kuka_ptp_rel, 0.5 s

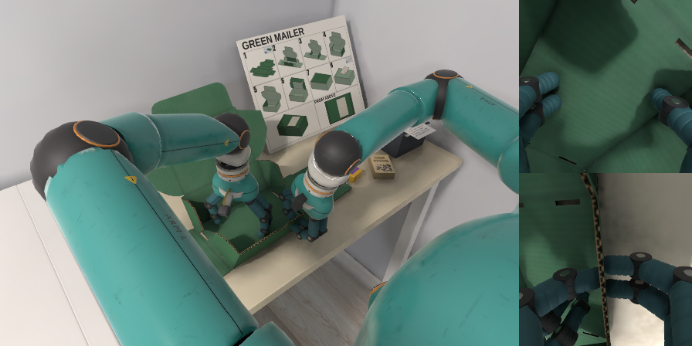R joints 96 57 -70 132 -115 91 95, 430 -100 38, 30 1 -95, -95 -1 -30, 0, tips 0 -10 129, 12 5 130, -12 5 130. L joints 127 35 -105 86 -71 60 107, 517 -21 21, 0 -8 -100, 81 59 -4, 83, tips 0 51 145, 12 -49 147, -12 -49 147. Torso joints 385. Base. Camera 62 297 617, 60 -49 -64, -62 -78 2

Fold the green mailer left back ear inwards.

R: PTP_REL {A1 -0.05, A2 0.01, A3 -0.01, A4 -0.06, A5 -0.03, A6 -0.05, A7 -0.08}
L: PTP_REL {A1 -0.65, A2 -0.42, A3 -0.23, A4 -0.53, A5 -0.36, A6 -0.44, A7 -0.14}
L: GRIP(84.0)
